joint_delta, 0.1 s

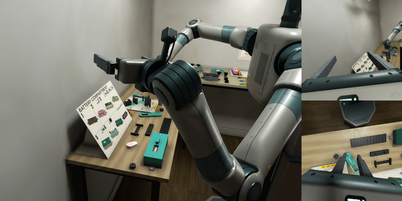R joints 95 54 -124 109 -91 58 -103, 525 -324 959, -5 10 -99, 42 90 7, 43. L joints 40 36 19 103 -83 84 -35, 641 347 1398, 56 -83 -7, -83 -55 -13, 128. Torso joints 865. Camera 519 934 1556, 6 -90 -42, -100 -8 4

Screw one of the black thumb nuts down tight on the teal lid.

R490549507482471522327500 L501500500500499501501500 T499
